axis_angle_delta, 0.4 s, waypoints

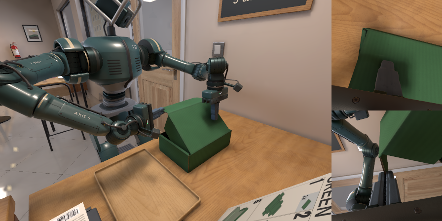R 384 -26 988, -12 99 -1, 9 0 -100, 2. L 531 144 947, 8 0 -100, -13 -99 -1, 0. Base. Camera 797 -419 1235, -64 65 -40, 72 69 -2

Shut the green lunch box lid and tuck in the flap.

right position: 0.0 0.0 -2.8; rotation: -0.15 -0.99 -0.01 27.0; gripper: 0.0
left position: -0.4 0.1 -0.4; gripper: 0.0
base: 0.0 0.0 0.0
